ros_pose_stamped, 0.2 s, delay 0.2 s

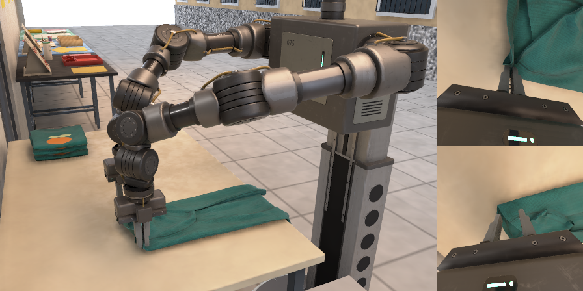R 621 -72 61, 0 0 -100, -100 -1 0, 36. L 629 75 24, 0 0 -100, -100 3 0, 4. Base. Camera 825 864 583, -42 -83 -36, -90 44 1
right_pose: {position: {x: 0.6208, y: -0.0716, z: 0.0610}, orientation: {x: -0.709, y: 0.705, z: 0.000, w: 0.002}}
right_gripper: {position: 0.0358}
left_pose: {position: {x: 0.6294, y: 0.0751, z: 0.0244}, orientation: {x: 0.697, y: -0.717, z: 0.000, w: 0.002}}
left_gripper: {position: 0.0042}
base: {forward: 0.0000, left: 0.0000, turn_left: 0.000}

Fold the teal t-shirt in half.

right_pose: {position: {x: 0.5603, y: -0.0706, z: 0.0764}, orientation: {x: -0.796, y: 0.605, z: 0.001, w: 0.001}}
left_pose: {position: {x: 0.6296, y: 0.0751, z: 0.0242}, orientation: {x: 0.697, y: -0.717, z: 0.000, w: 0.002}}
left_gripper: {position: 0.0000}
